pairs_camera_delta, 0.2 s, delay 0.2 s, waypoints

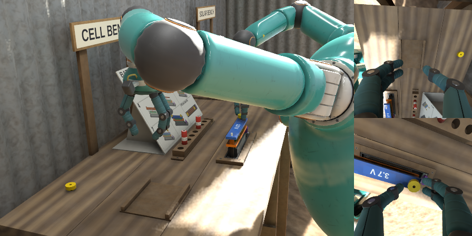R 218 -17 1209, 3 95 31, -1 -31 95, 38, tips 0 -28 146, 12 27 147, -12 27 147. L -70 28 818, 4 95 32, -93 -8 35, 41, tips 0 29 145, 12 -28 147, -12 -28 147. Base. Camera 1322, -4 -95 -31

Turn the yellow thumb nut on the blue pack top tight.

R: position x=+1 y=+2 z=+1 rotation rx=-1.1 ry=-24.7 rz=-8.1 grip=-1 thumb thumb_x=+0 thumb_y=+0 thumb_z=+0 index index_x=+0 index_y=+0 index_z=+0 middle middle_x=+0 middle_y=+0 middle_z=+0 | L: position x=+0 y=+1 z=+0 rotation rx=-0.6 ry=-0.5 rz=+0.0 grip=+1 thumb thumb_x=+0 thumb_y=-1 thumb_z=+0 index index_x=+0 index_y=+0 index_z=+0 middle middle_x=+0 middle_y=+0 middle_z=+0 | base forward=+0 left=+0 turn_left=+0.0
